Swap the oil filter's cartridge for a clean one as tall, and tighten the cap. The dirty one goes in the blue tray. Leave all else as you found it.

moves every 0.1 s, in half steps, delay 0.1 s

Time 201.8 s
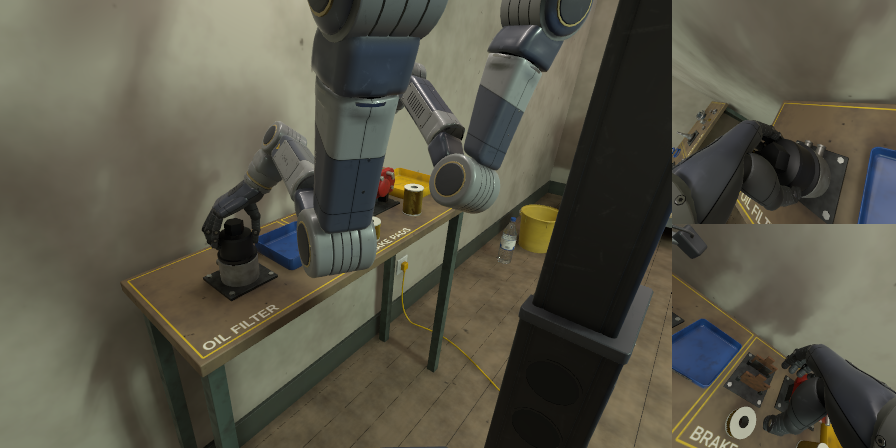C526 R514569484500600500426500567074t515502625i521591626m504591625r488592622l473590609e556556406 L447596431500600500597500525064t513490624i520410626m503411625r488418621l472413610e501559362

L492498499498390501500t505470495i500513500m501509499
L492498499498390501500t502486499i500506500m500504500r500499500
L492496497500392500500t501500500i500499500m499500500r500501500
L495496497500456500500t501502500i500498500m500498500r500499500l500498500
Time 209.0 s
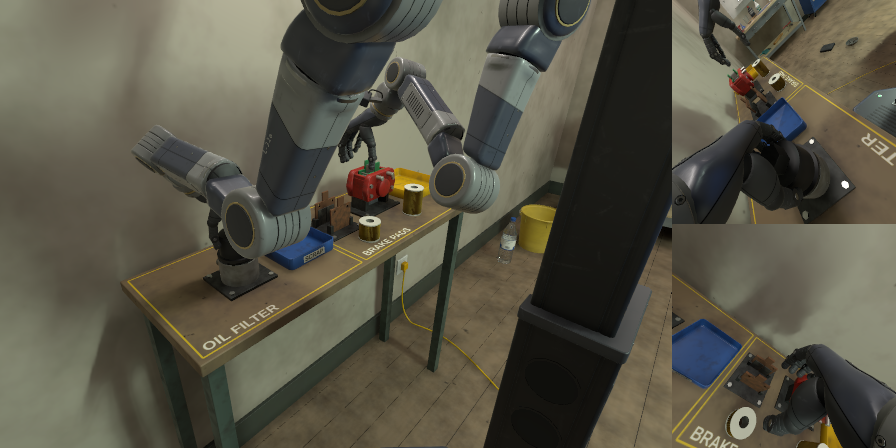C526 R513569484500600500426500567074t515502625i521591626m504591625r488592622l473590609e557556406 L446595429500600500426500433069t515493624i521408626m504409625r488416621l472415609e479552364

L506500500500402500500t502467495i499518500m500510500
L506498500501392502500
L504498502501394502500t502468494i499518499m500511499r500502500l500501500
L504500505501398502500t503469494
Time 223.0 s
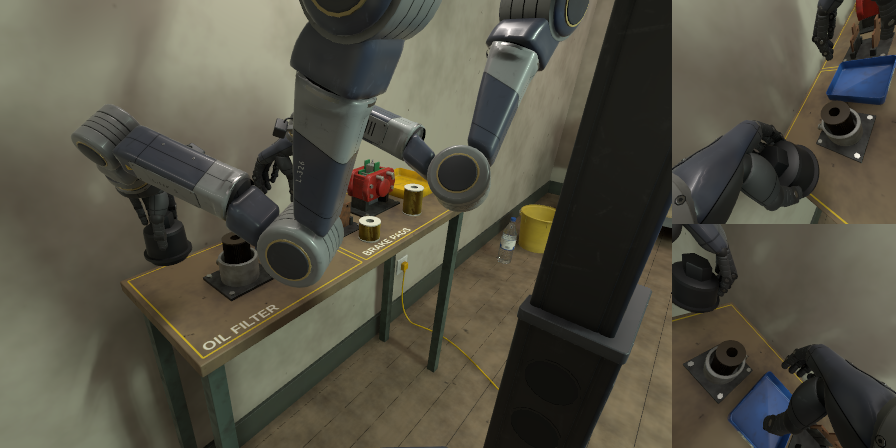C526 R463577444500600500411500545074t515502625i521591626m504591625r488592622l473590609e549548393 L420586406501600500512500401063t515490624i521412626m504411625r487418622l473416609e489558358

R428512438498488501500e463470484 L504584499498530501500
R432512439500488500500e464472492 L506562500498520501500
R448520455501490502500 L503536500500512503500
R472532474 L503514500
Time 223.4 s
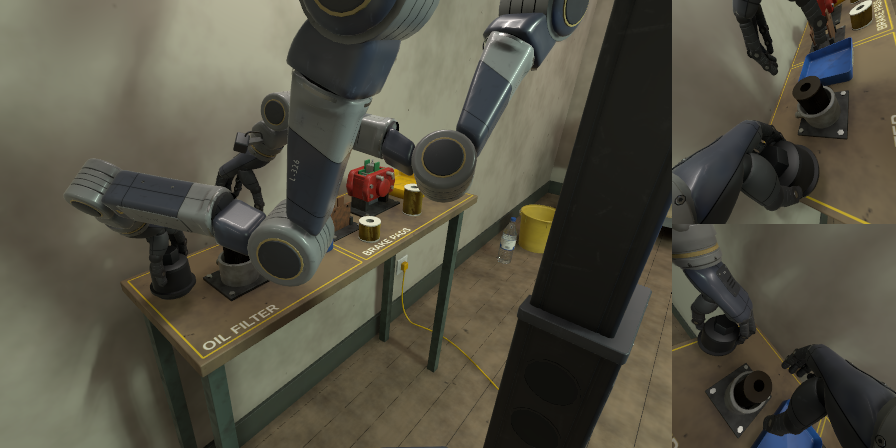C526 R447581431500600500407500537074t515502625i521591626m504591625r488592622l473590609e542542390 L420601406500600500495500400063t515490624i521412626m504411625r487418622l473416609e488557358

R491528489
R500512497498500501500 L506496500500500500500
hold
L503496500
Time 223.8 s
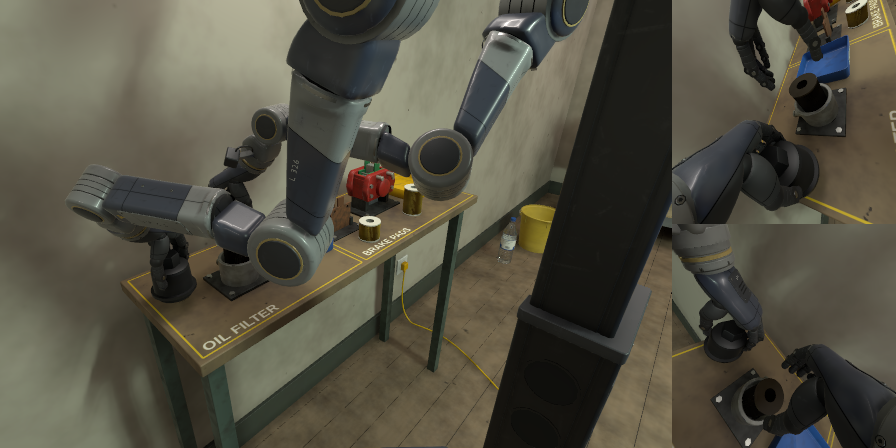C526 R446585430500600500407500536074t515502625i521591626m504591625r488592622l473590609e542543391 L420602406500600500494500400063t515490624i521412626m504411625r487418622l473416609e488557358

hold
hold
R506514500
R507530499t500503500i500497500m500496500r500496500l500497500
R507544499t500504500i500496500m500495500r500495500l500496500
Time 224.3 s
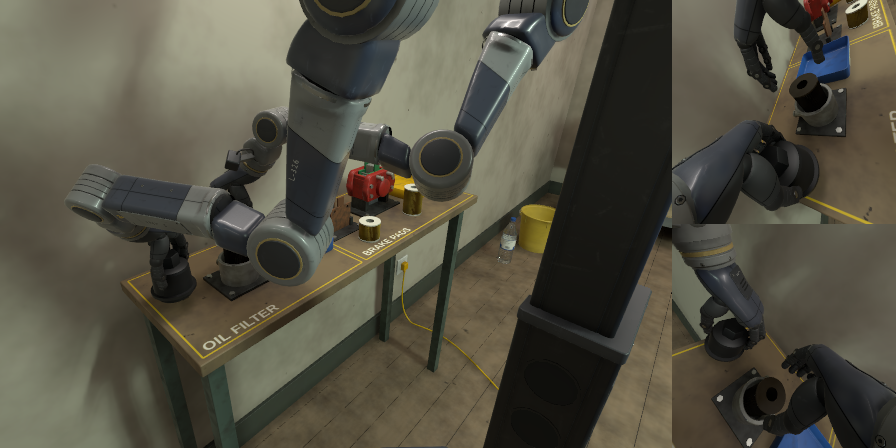C526 R446589430500600500407500536073t515503625i521591626m504591625r488591622l473589609e543544392 L420602406500600500495500400063t515490624i521412626m504411625r487418622l473416609e488557358

R506550500m500495500r500495500
R503544500t500504500i500496500m500495500r500495500l499501499
R503532500t500504500i500496500m500495500r500495500
R503516500i500496500m500495500r500495500l499503498 Lt500467494
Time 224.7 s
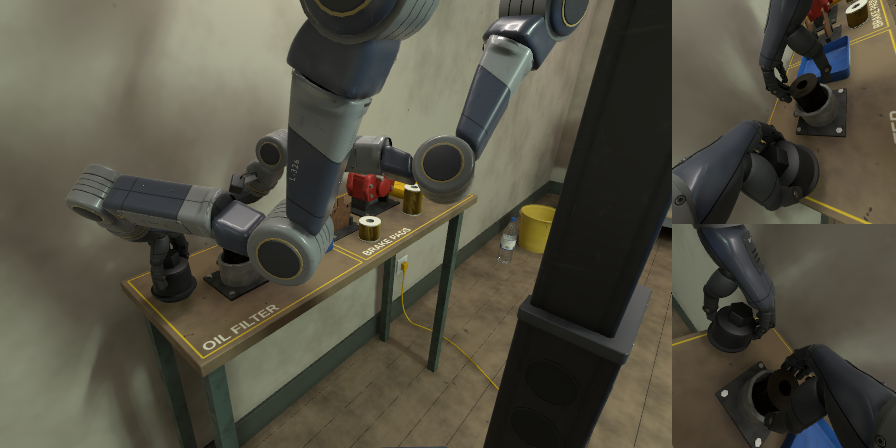C526 R446598430500600500407500536062t515507625i521585626m504584625r488585622l474583611e544546394 L420602406500600500495500400063t515490624i521412626m504411625r487418622l473416609e488557358

Rt500504500i500496500m500495500r500495500l499508498
Rt500504500i500496500m500495500r500495500
Rt500504500i500495500m500500499r500495500
Rt500504500i500501500m500501500r500495500
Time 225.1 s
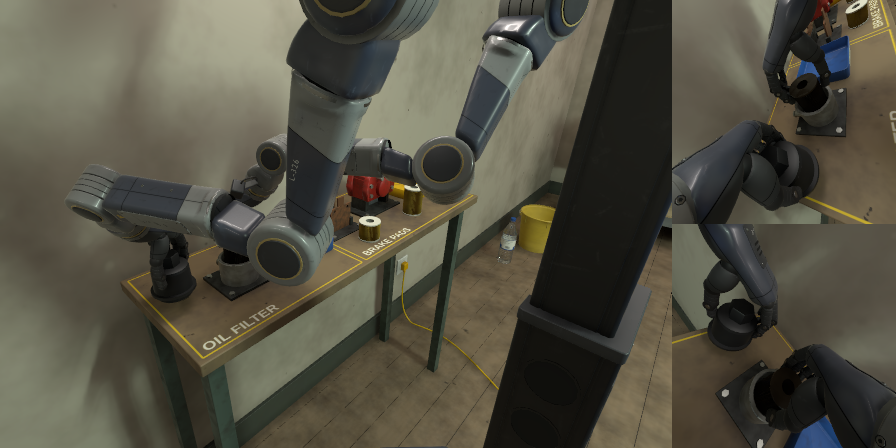C526 R446599430500600500407500536055t515512625i521582626m504581626r488578622l473590609e544546394 L420602406500600500495500400063t514490624i521412626m504411625r487418622l473416609e488557358

Rt500504500i500501500r500495500
Rt500507499i500496499m500497500r500499500
Rt501521496i500486498m500492498l500499500
R503494500t503535491i499478496m500488497l500498501
R503478500t503537489i499477496m500487497l500498501e492490491
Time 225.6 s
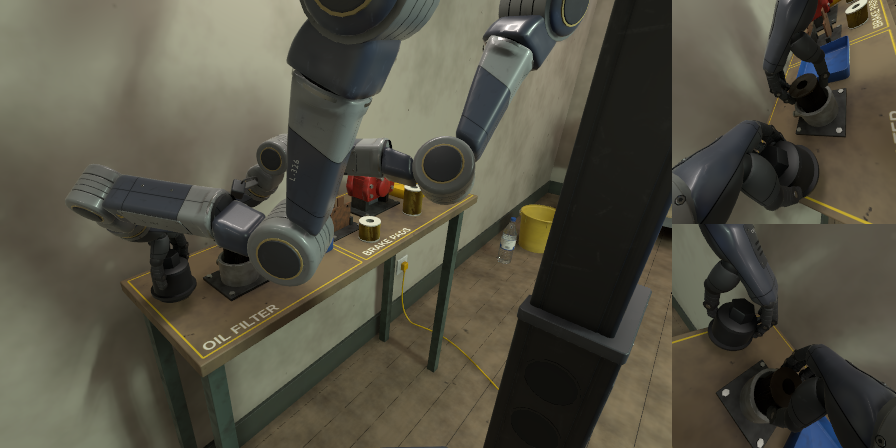C526 R446599430500600500407500536051t515515624i521581625m504582625r488576622l473590609e545546394 L420602406500600500494500400063t514490624i521412626m504411625r487418622l473416609e488557358

R501458502t503538488i499475495m500485497r500498500l500497501
R501440502l500499500
R503432500501500502500
R508420506r500499500
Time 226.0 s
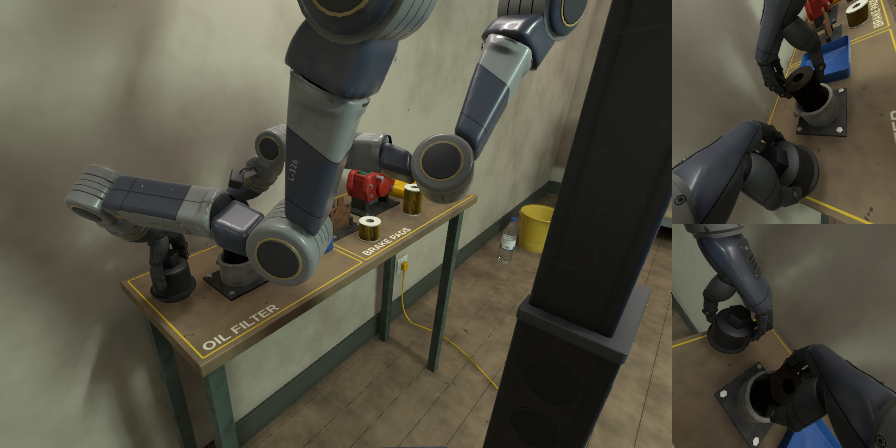C526 R446591430500600500407500536050t516516624i522581625m503581625r488574622l473585610e543544392 L420602406500600500495500400063t514490624i521412626m504411625r487418622l473416609e488557358

R516418518501502502500
R539456543499506498500
R557492567499510498500e512516511
R562508579500512500500e519520516
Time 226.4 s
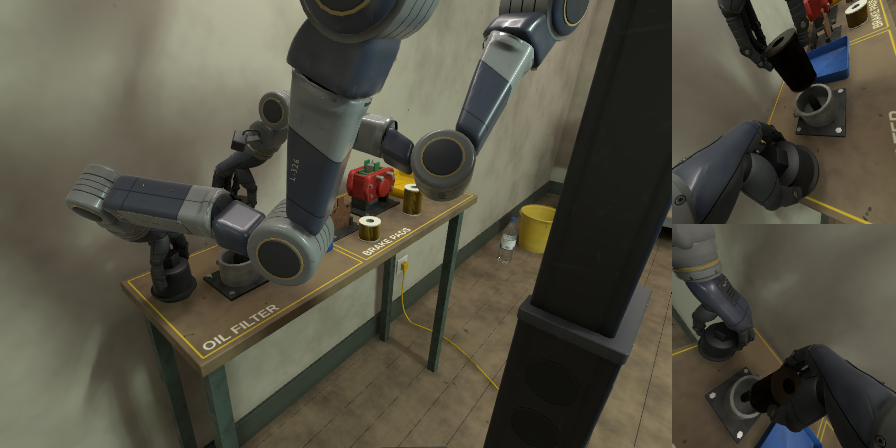C526 R452579437500600500408500539049t516517624i522581625m503582625r488574622l473585610e544545392 L420602406500600500494500400063t514490624i521412626m504411625r487418622l473416609e488557358

R564508577500510500500e518520518
R564506577500510500500e515518521
R562510573500510500500e514518522
R555528564500510500500e517518523
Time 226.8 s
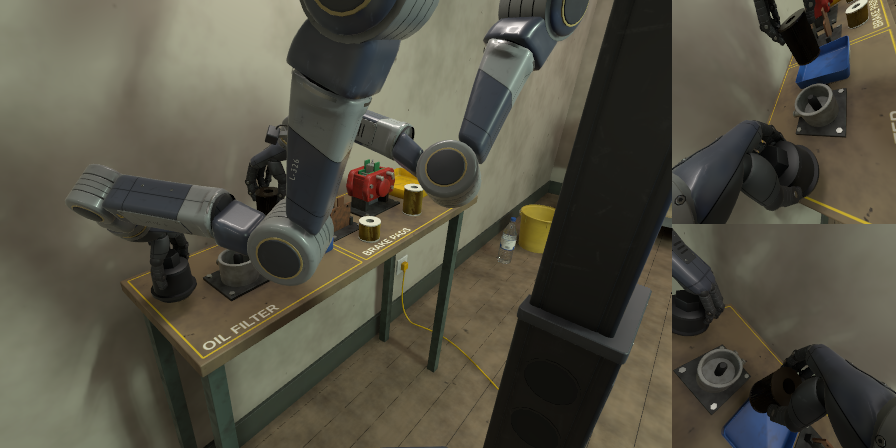C526 R464580452499600500411499546049t516517624i522581625m503582625r488574622l473585610e547548395 L420602406500600500494500400063t514490624i521412626m504411625r487418622l473416609e488557358

R544544552500508500500e521518521
R527548532e517514517
R512542514
R504524502
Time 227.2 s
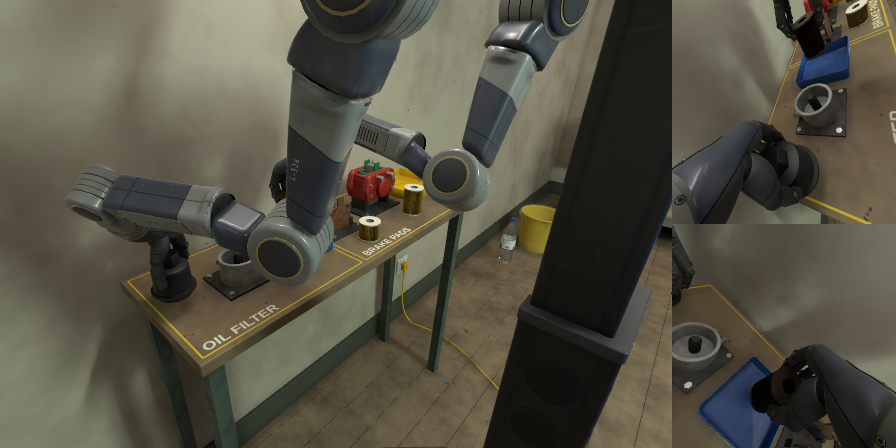C526 R473590464499600500414500551049t516517624i522581625m503582625r488574622l473585610e553552400 L420602406500600500495500400063t514490624i521412626m504411625r487418622l473416609e488557358

Rt501537488m502484496
hold
hold
R503518500r500494499
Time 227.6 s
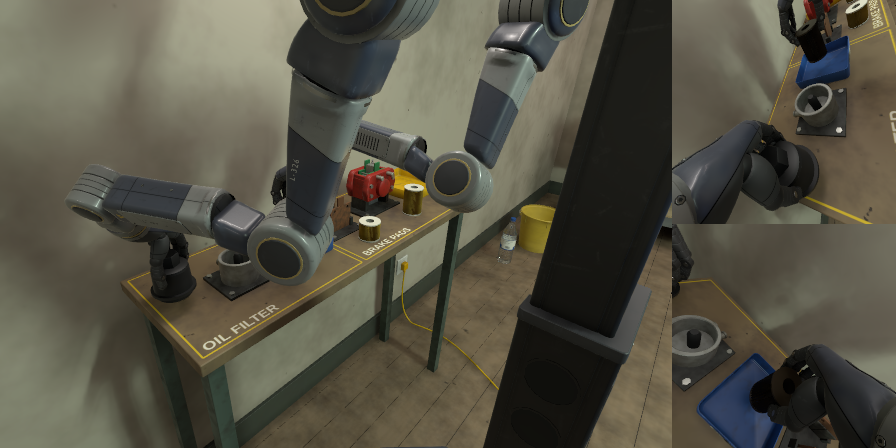C526 R473592463500600500414500551050t515516624i522581625m504582625r488574622l473585610e553553400 L420602406500600500495500400063t514490624i521412626m504411625r487418622l473416609e488557358

R503540500
R506544500
R504538499500502500500t503538488r500498499
R502528499
